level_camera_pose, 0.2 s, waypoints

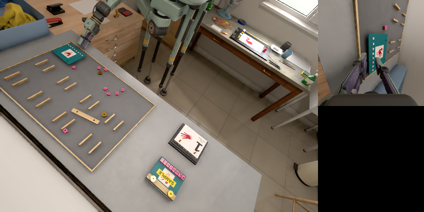R -317 710 885, -43 67 -61, -39 -74 -55, 22. Base. Camera 1554, 21 80 55, 97 -26 0
R421678471457567439461426445022 B500500500

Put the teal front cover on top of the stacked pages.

R421678471457567440461426445022
